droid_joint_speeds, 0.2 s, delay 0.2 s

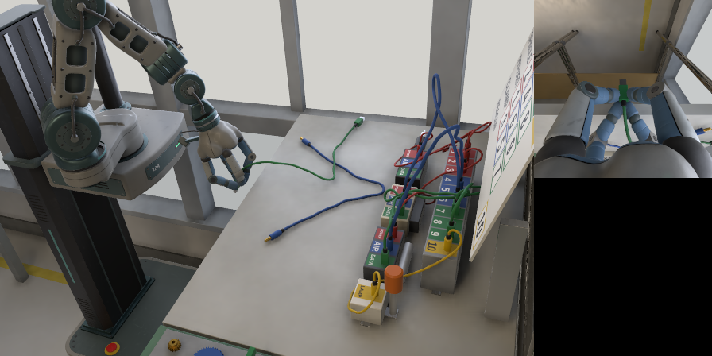R joints 74 -121 13 138 15 15 -4, 387 20 860, 33 0 -94, 66 71 24, 7, tips 0 -18 155, 18 0 156, 0 8 151, -8 0 151. Torso joints 579. Base. Camera 938 -900 1634, -37 72 -59, 92 38 -12

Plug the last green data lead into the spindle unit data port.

[-0.06, 0.08, -0.15, -0.10, 0.25, -0.08, -0.17, 1.00, 0.000, 0.000, 0.000, 0.000, 0.000, 0.000, 0.000, 0.000, 0.000, 0.000, 0.000, 0.000, 0.000, 0.000, 0.000, 0.00]
